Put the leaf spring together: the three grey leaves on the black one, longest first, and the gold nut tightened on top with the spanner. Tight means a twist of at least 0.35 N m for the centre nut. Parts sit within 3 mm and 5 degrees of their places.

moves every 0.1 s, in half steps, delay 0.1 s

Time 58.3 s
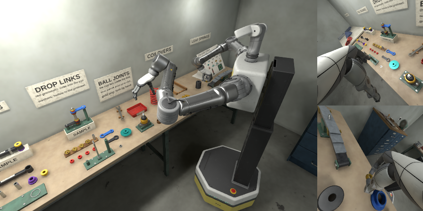C537 R605719635500600500596500471004t517537622i518567623m507548568r489547560e658634651 L469654488500600500594500533104t509510633i525388635m506387635r489387631e505628411

R583498575500526500500t500507498i501493498
R583498575502526499500t500508497i501492497
R583498575502526499500t500510497i501491496
R582498573502526499500t501511496i502490495
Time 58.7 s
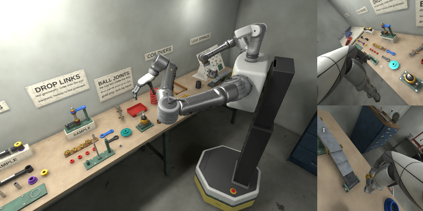C537 R622718651500600500588500453004t517537622i518567624m507548568r489547560e672625648 L469654488500600500594500533104t509510633i525388635m506387635r489387631e505628411

R582498573502526499500t501512496i502489495
R582496573500526500500t501512495
R582498573500528500500t501512495
R582498573502528499500t501512495
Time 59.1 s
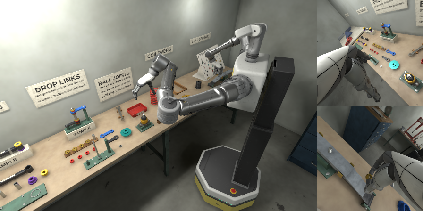C537 R639718667500600499577500437004t517537623i518567624m507548568r489547560e680620645 L469654488500600500594500533104t509510633i525388635m506387635r489387631e504628411

R582498573502526499500t500512496
R581496571502524499500t500512496
R573498565502522499500t500512496
R561500554502520499500t500512495
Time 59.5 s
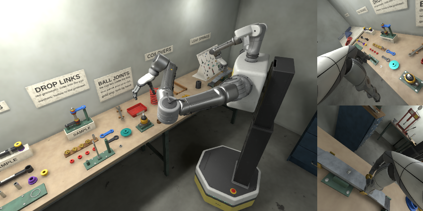C537 R657718683500600499564500423004t517537623i518567624m507548568r489547560e682620645 L469654488500600500594500533104t509510633i525388635m506387635r489387631e504628411

R539512532502512499500t500512495
R519520514502506499500t500512495
R507514503t500512496
R502504499t500508497i501492497
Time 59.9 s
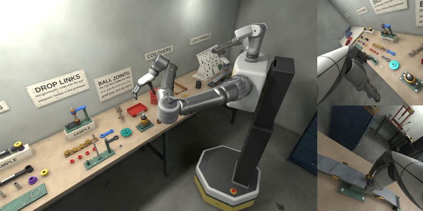C537 R666721691500600499555500417004t517537623i518567624m507548568r489547560e681625645 L469654489500600500594500533104t509510633i525388635m506387635r489387631e505628411

Rt500505498i501495498
Rt500505498
Rt500505498
Rt500505498
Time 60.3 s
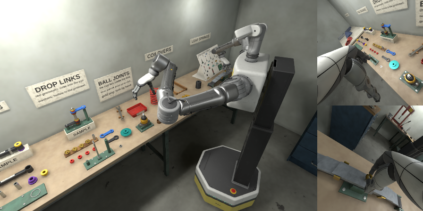C537 R666722691500600500555500417004t517537623i518567624m507548568r489547560e681625646 L469654488500600500594500533104t509510633i525388635m506387635r489387631e505628411

Rt500506498m500500501
R500496496t500506498
Rt500506498
Rt500506498
Rt500506498
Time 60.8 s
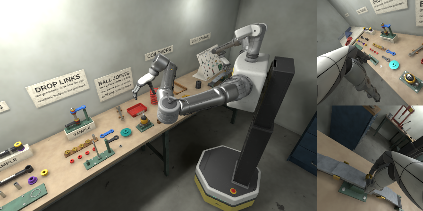C537 R666722691500600500555500417004t517537622i518567624m507548569r489547560e681625646 L469654488500600500594500533104t509510633i525388635m506387635r489387631e504628411

Rt500506498
R499500498t500506498
R499504498t500505498
R499508498t500505498
R501512497t500506498
R502512499t500506498
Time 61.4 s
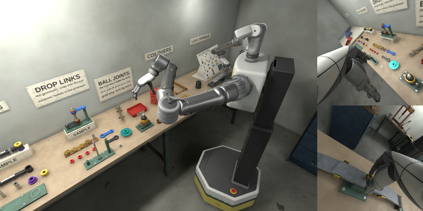C537 R665723691500600500555500417005t517536622i518567624m507548569r489547560e680626646 L469654488500600500594500533104t509510633i525388635m506387635r489387631e504628411

R502512499t500506498
R501510497t500505498
Rt499505498
R501500497503512501500t499505498
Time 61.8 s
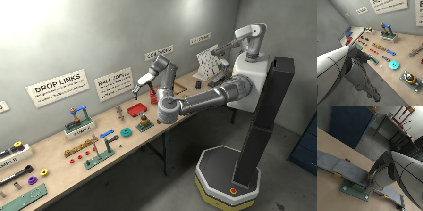C537 R665726691500600500555500417004t517537622i518567623m507548569r489547560e680628646 L469654488500600500594500533104t509510633i525388635m506387635r489387631e504628411

R502500499502536499500t499506498i501494498
R502500499500566500500t499507498i501493498m500500499
R503500501500594500500t499509497i501492497e490516504 Le501502502
R503500501501612502500t500510497i502491497
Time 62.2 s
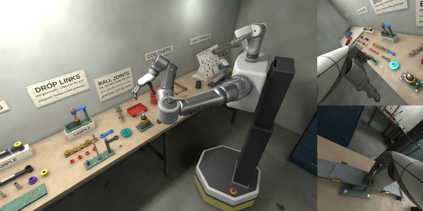C537 R665726691500600500534500406005t517536622i519567623m507548569r489547560e679630646 L469654488500600500594500533104t509510633i525388635m506387635r489387631e504628411

R503500501501620502500t500511496i502490496
R504500500500622500500t500512496i502489495
R506500498500620500500t500513495
R506500498500604500500t500513495
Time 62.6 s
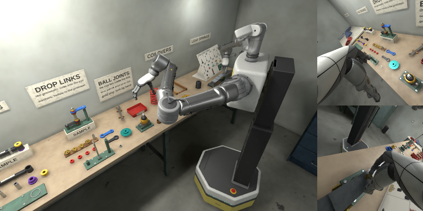C537 R666726692501600500454501411005t517536622i519566623m507548568r489547560e683629645 L469654488500600500594500533104t509510633i525388635m506387635r489387631e504628411

R505500497500578500500t500512496e547472477
R505500497500556500500t500512496
R505500497501548502500t500512496
R505500497501546502500t500512496
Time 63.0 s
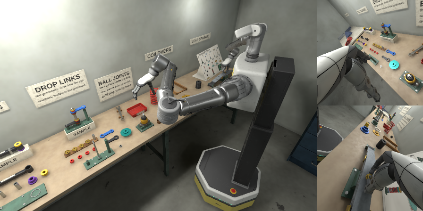C537 R666726692501600500412501453005t517536622i519567623m507548568r489547560e692622641 L469654488500600500594500533104t509510633i525388635m506387635r489387631e504628411

R505500497500548500500t500512496
R504500495500552500500t500512496
R504500495501556502500t500512496
R504498495501558502500t500512495
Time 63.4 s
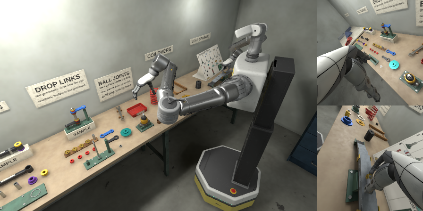C537 R666726692501600500401501486004t517537622i519567623m507548568r489547560e702620635 L469654488500600500594500533104t509510633i525388635m506387635r489387631e504628411

R504498495500556500500t500512495
R504498495500546500500t500512496
R504498495500538500500t500512496
R504500495500534500500t500512496e521492484
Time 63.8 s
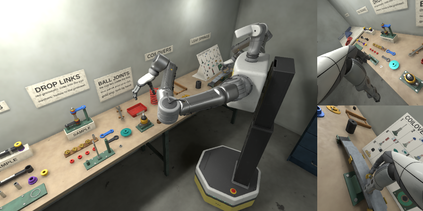C537 R666726691501600500403501523004t517537622i519567623m507548568r489547560e708615630 L469654488500600500594500533104t509510633i525388635m506387635r489387631e504628411

R506502494500532500500t500511496e544514472
R506502494500532500500t500511496e563530457
R504500495502532499500t500511496e560536460
R505500497502532499500t500510496e548534464
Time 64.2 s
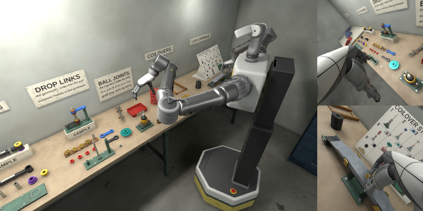C537 R667726691501600499411501546004t518538622i518568623m507548568r489547560e716616625 L469654488500600500594500533104t509510633i525388635m506387635r489387631e504628411

R503500498503532501500t500510496e539528468
R502500496501534502500t500510496e532528472
R498500494501534502500t500510496
R498500494501534502500t499510496e549590450 Le498502501
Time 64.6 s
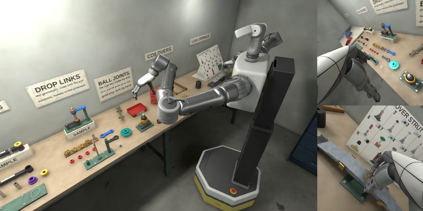C537 R667726691501600499424501565003t518538622i519568623m507548568r489547560e725622618 L469654488500600500594500533104t509510633i525388635m506387635r489387631e504628411

R498500494501534502500t499510496
R501500494501534502500t499510496
R500500496501534502500t499510496
R498500494500554500500t499510496
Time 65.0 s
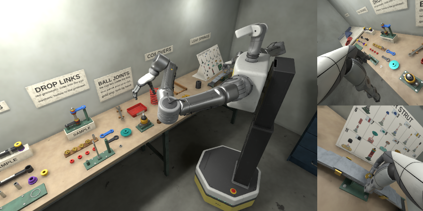C537 R667726691500600499442501581003t518538622i518568623m507548568r489547560e733639608 L469654489500600500594500533104t509510633i525388635m506387635r489387631e504628411

R498500494500588500500t499510496
R497502495500612500500t499510496
R497500495502620499500t499510496e441612516
R495500496502620499500t499511496
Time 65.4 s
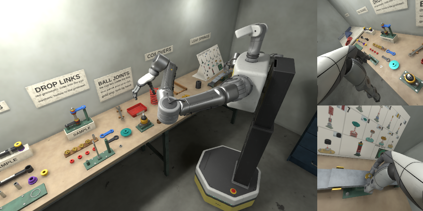C537 R667726691500600499494501600004t518538622i519567623m507548568r489547561e731663602 L469654488500600500594500533104t509510633i525388635m506387635r489387631e504628411

R495500496502620499500t499511496e412568556
R496500498500622500500t499511496e400562562
R496500500500620500500t499511496e387562561
R493500500499610498500t500512496e417496574
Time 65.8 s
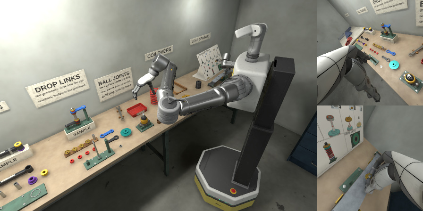C537 R666726690499600500572501570004t517537622i519567623m507548568r489547561e714678612 L469654488500600500594500533104t509510633i525388635m506387635r489387631e504628411

R493500500499596498500t500512495e457412592
R498500501499588498500t499510496i502489496e471384588
R501498502499578498500t500504499i501495499e465408568
R499498503498568501500t500500501i500500501e464438547
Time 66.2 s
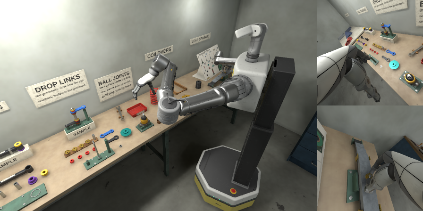C537 R666726690500600501600500506003t518538622i519567623m507548568r489547561e703668627 L469654488500600500594500533104t509510633i525388635m506387635r489387631e504628411

R498498501498546501500t500499500i500501500e472464530
R500498500t500498500i500501500
R502498499500504500500i500501500
Rt500497500i500502500
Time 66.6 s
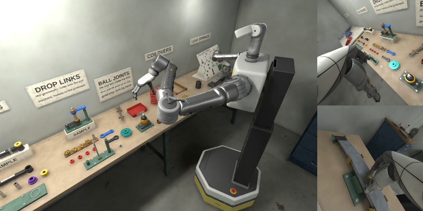C537 R665726691500600500596500472005t517537622i519569623m507548568r489547560e698659634 L469654488500600500594500533104t509510633i525388635m506387635r489387631e504628411

Rt499494500i499506500m500500502r500499502
Rt499494500i499505500m500499506r500498505
Rt499495500i499503500r500497507
Ri500499500m500500507r500498507
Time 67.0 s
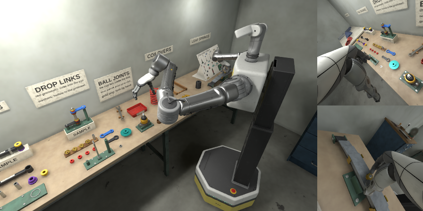C537 R665726691500600500596500472013t517532622i518573623m507548570r489546562e698659634 L469654488500600500594500533104t509510633i525388635m506387635r489387631e504628411

R503496498500484500500m500500506r500499506e507480503
R508492497500462500500m500500506
R509492499500432500500
R506494498500404500500
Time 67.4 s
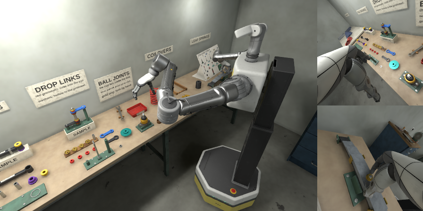C537 R666726691500600500599500484014t516529622i518572623m507547578r489543570e701655634 L469654489500600500594500533104t509510633i525388635m506387635r489387631e504628411

R503498498500390500500e557418478
R502498496501386502500
R501498497499386503500
R501496497501384502500
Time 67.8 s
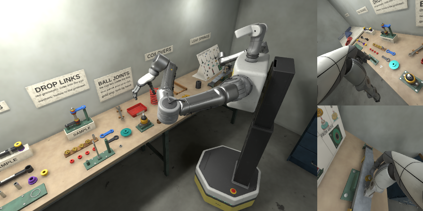C537 R667726691501600500584500555014t516529622i518572623m507547580r489543571e712640629 L469654488500600500594500533104t509510633i525388635m506387635r489387631e504628411

R499498498501384502500e570478439
R501498497499384503500e578524422
R504498500500386504500e571552419
R506496501502386503500e552538436
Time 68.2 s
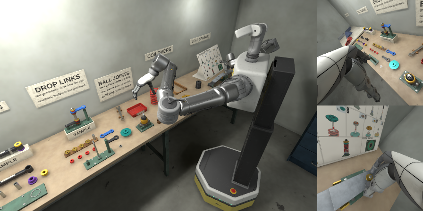C537 R666726691501600498516502599014t516529622i518572623m507547580r489543571e725635617 L469654488500600500594500533104t509510633i525388635m506387635r489387631e504628411

R504496502505408504500e524504470
R501494502503436505500e507482493
R501496502502456503500
R503496501501462502500
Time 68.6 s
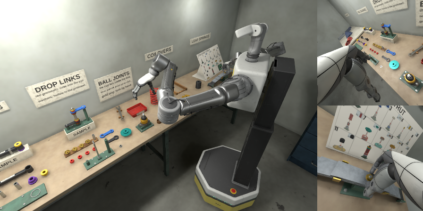C537 R666726691501600500452501588014t516529622i518572623m507547580r489543571e732637610 L469654488500600500594500533104t509510633i525388635m506387635r489387631e504628411

R502496499500460500500e461418544
R503498498500462500500e461432539
R502498499500464500500e471466528
R503496501500466500500e489502512
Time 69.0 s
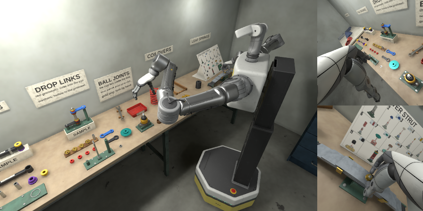C537 R667726691500600500429500571014t516529622i518572623m507547580r489543571e726623616 L469654489500600500594500533104t509510633i525388635m506387635r489387631e504628411

R498496497500464500500
R498496494499464498500
R498498494497464499500
R500498496498464501500
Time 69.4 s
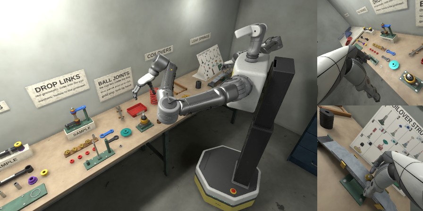C537 R667726691500600501414500551014t516529622i518572623m507547580r489543571e727630615 L469654489500600500594500533104t509510633i525388635m506387635r489387631e504628411

R499498498500454500500
R499498498499424498500e465564527
R499498498499398498500
R499498498500386500500
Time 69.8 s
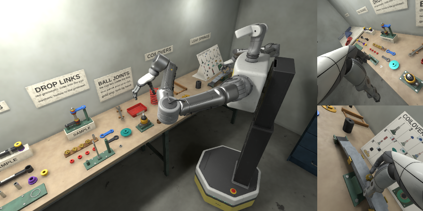C537 R666726691501600500401501517014t516529622i518572623m507547580r489543571e725644616 L469654488500600500594500533104t509510633i525388635m506387635r489387631e504628411

R498498497500384500500
R500496496499384498500
R501494497498384497500e394514565
R502496496500386496500
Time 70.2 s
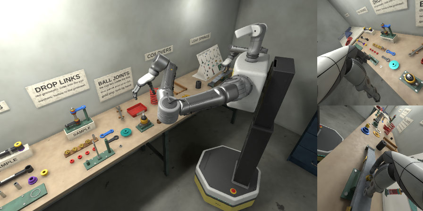C537 R666726691499600501421500439014t516529622i518572623m507547580r489543571e708653629 L469654489500600500594500533104t509510633i525388635m506387635r489387631e504628411

R502496499501386497500e416480551
R503496498501386497500e434460542
R506492498501394494500t500503500i500498500e456462528
R507496496501414494500t501506500i500494500e479482511
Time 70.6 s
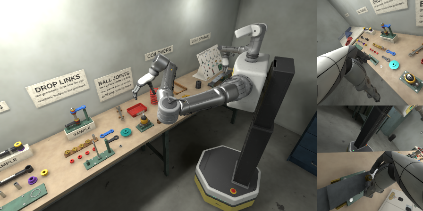C537 R665726691498600500490500400014t516529622i518572623m507547580r489543571e692650639 L469654489500600500594500533104t509510633i525388635m506387635r489387631e504628411

R505498497501440497500t502509500i501491501e490494504
Rt501505500i501496500
R502498499502500499500t500499500i501495500
R503498498502530499500t500503499i500498499
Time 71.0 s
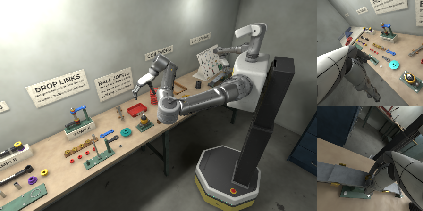C537 R666726691499600500535500406006t517534623i519565624m507547580r489543571e690647641 L469654488500600500594500533104t509510633i525388635m506387635r489387631e504628411

R503498498502558499500t501507498i501494498m500500498r500500499
R503498498500586500500t501512496i501491496m500500496r500500497
R502498499500606500500t502514495i502490495
R503498498500614500500t502514495i502489495m500500497r500500497e544482484
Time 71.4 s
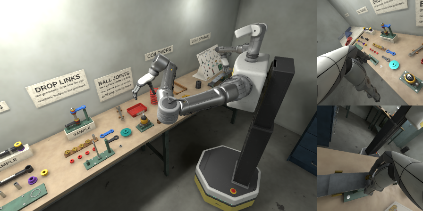C537 R666726691500600500499500400005t517534623i519564624m507547578r489543570e691648640 L469654488500600500594500533104t509510633i525388635m506387635r489387631e504628411

R503498498500616500500t501514496m500500497r500500497
R503498498500616500500t501514496m500500497r500500497e569450467
R506498498500616500500t501514496m500500497r500500497
R505500497500616500500t501514495m500500497r500501497e577438453
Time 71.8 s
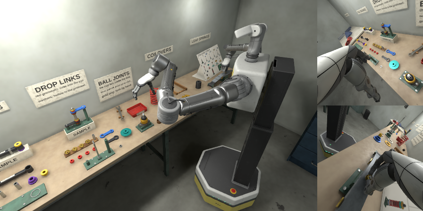C537 R666726691501600500426501432005t517534623i519564624m507547574r489544566e703641635 L469654488500600500594500533104t509510633i525388635m506387635r489387631e504628411

R505500497500616500500t501513495m500500497r500501497e585458441
R507500496501618502500e579460438
R507498496503606501500t501513495m500500497r500501498e559454451
R505498497503574501500e529458472
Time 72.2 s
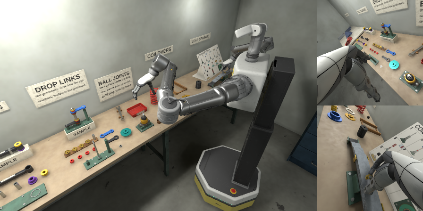C537 R666726691501600499400501509005t517535623i519565624m507547571r489544562e718630624 L469654488500600500594500533104t509510633i525388635m506387635r489387631e504628411

R502498496501546502500t501511496m500501498r500501498
R503498498501536502500e492458503
R503500498502534499500e497472499
R506500498502534499500e515498486
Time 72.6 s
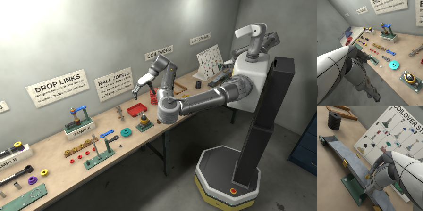C537 R666726691500600499413501549005t517536623i519566624m507548568r489546560e721621621 L469654489500600500594500533104t509510633i525388635m506387635r489387631e504628411

R505498497501532502500e525520479
R501498494501538502500e554574451
R501500494501550502500
R501500494501562502500
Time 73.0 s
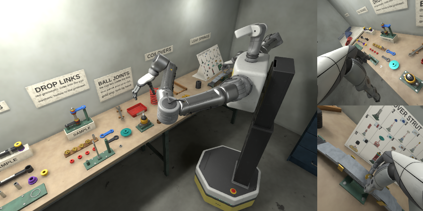C537 R666726691501600499427501568003t518537622i519566624m507548568r489546560e727625616 L469654489500600500594500533104t509510633i525388635m506387635r489387631e504628411

R502500496503568501500
R501500497502584499500t501509497i502487493r500501500e499632458
R501500497500602500500
R501500497500614500500
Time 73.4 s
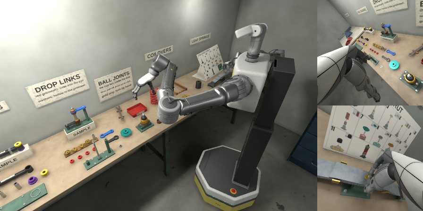C537 R667726691500600499468501595003t518537622i519566624m507548568r489546560e733654604 L469654488500600500594500533104t509510633i525388635m506387635r489387631e504628411

R501500497502616499500e434592530
R499500498502616499500
R499500498499616498500e409560558
R499500498499616498500
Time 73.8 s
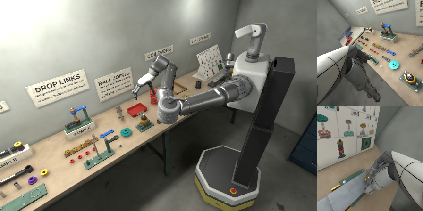C537 R667726691499600500547500588004t517536622i520565624m507548568r489547560e721674607 L469654488500600500594500533104t509510633i525388635m506387635r489387631e504628411

R499500498499614498500e403532564
R496500498499606498500e439448587
R497500499499598498500e464386596
R502498499499588498500t500506499i500493497e466388581
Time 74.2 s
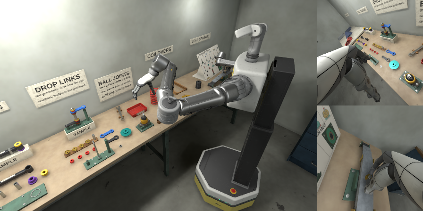C537 R666726690499600500596501528004t517536621i520565623m507548568r489547560e705677621 L469654488500600500594500533104t509510633i525388635m506387635r489387631e504628411

R503498501499576498500t500500501i500498499e463424557
R503498501497554499500t500499500i500499500e470454536
R502498499498528501500t500498500i501500500
R503498498t500498500i501501500
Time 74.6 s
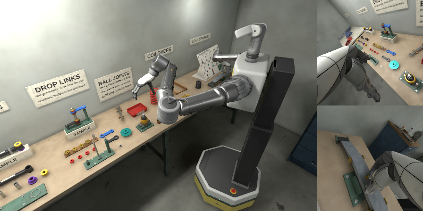C537 R666726691500600500597500475005t517535622i519565623m507548568r489547560e699660633 L469655488500600500594500533104t509510633i525388635m506387635r489387631e504628411

R503496498500500500500
Rt499496500i499505500
Rt499495500i498506500m500499505r500498505
R501498497t499494500m500498508
